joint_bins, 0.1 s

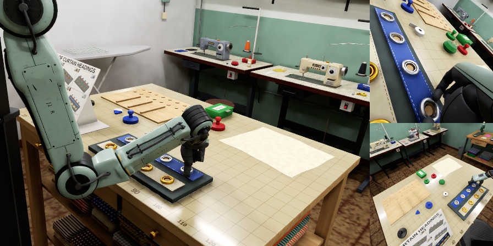R joints -34 6 112 32 -97 -52, 378 340 31, 0 0 -100, -11 99 0, 22, tips 22 28 129, 23 84 130, 8 54 77, -14 51 68. Torso joints 704. Base. Camera 540 -622 595, -18 91 -37, 97 22 7

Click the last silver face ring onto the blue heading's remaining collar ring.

128 127 127 128 130 127 14 128 130 127 128 127 128 128 128 128 128 128 128 128 128 128 128
